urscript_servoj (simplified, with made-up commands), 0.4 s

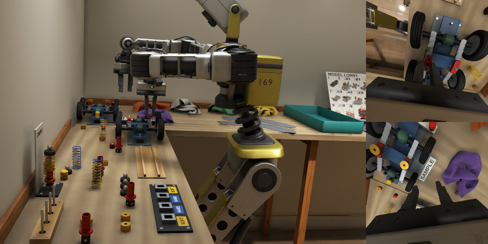R joints 112 74 -111 88 -84 90 -124, 430 -459 151, 0 0 -100, -68 -73 0, 44. L joints 86 -17 -90 81 -94 91 13, 307 -171 100, 0 0 -100, 100 9 0, 15. Torso joints 372. Base. Camera 291 1311 384, -8 -98 -21, -100 6 7
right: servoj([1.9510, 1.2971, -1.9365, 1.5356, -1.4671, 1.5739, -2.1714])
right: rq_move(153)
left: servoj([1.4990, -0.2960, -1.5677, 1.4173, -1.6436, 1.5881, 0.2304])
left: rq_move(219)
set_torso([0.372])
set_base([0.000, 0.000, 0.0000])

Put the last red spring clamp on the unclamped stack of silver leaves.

left: servoj([1.4719, -0.2976, -1.5996, 1.4108, -1.6663, 1.5594, 0.2280])
left: rq_move(254)
set_base([0.000, 0.000, 0.0001])
